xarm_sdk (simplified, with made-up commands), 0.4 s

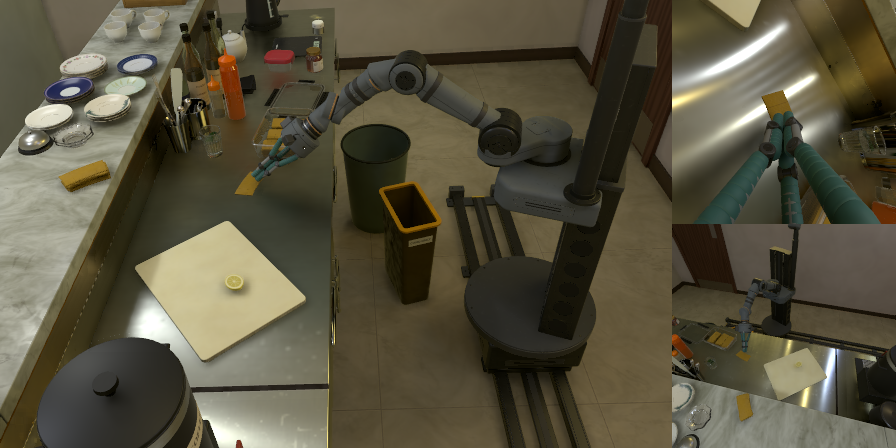R 805 313 815, 65 48 -59, 47 35 81, 2. Base. Camera 23 1463 1807, 32 -68 -66, -92 -38 -5
arm.set_servo_cartesian([804.6, 312.7, 815.1, 126.1, 0.4, 126.5])
arm.set_gripper_position(13)
base.move(0.0, 0.0, 0.0)

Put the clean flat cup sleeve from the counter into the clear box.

arm.set_servo_cartesian([821.9, 318.9, 796.7, 125.7, 0.3, 126.8])
arm.set_gripper_position(0)
